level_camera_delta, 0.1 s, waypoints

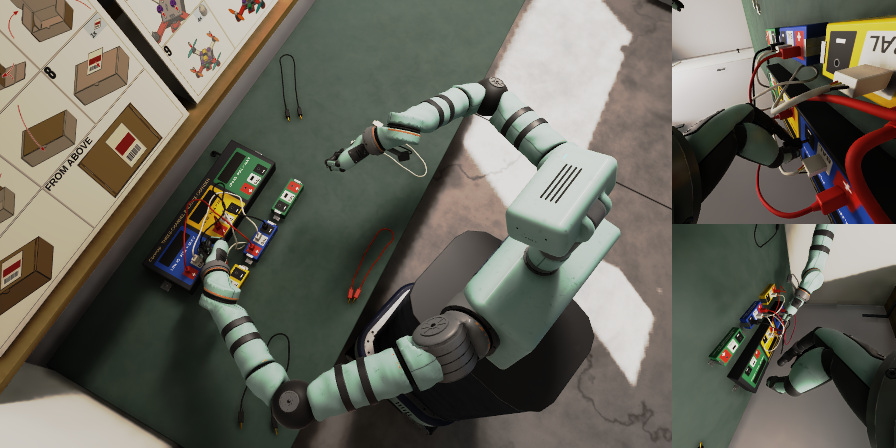R 82 1120 616, -47 77 44, -68 0 -73, 10, tips 12 23 105, 13 56 106, 6 36 62. L -229 1257 434, -68 61 40, -48 5 -88, 1, tips 14 -30 104, 15 -49 105, 5 -38 53. Base. Camera 1333, 7 93 37, 100 -8 0

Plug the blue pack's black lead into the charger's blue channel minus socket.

R500499500500500500501t499500501i500500500m500500500 L500503500499500500499t503484494i501516493m500500501 B500500500
